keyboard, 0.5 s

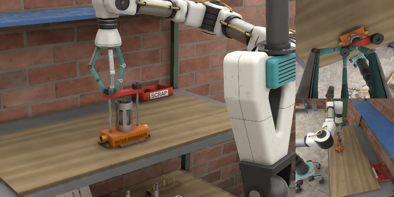R -128 434 1557, 0 100 0, 96 0 -27, 28, tips 0 -20 199, 18 10 199, -18 10 199. Base. Camera 637, 0 29 96, 100 1 0

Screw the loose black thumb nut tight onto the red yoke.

> f1 e62 x15 index 0 0 1
